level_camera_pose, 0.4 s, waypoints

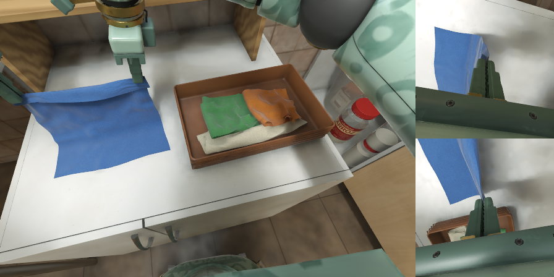R -152 286 321, -14 99 0, -23 -3 97, 2. L -390 286 264, -1 100 3, -23 -3 97, 2. Base. Head -8 60. Camera 440, 0 87 50, 100 0 0
R462571330486599500477497597002 L402572316499600503477497597002 B500500500 E500500

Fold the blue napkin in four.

R460579338487599498477499597002 L401579324500600501477499597003
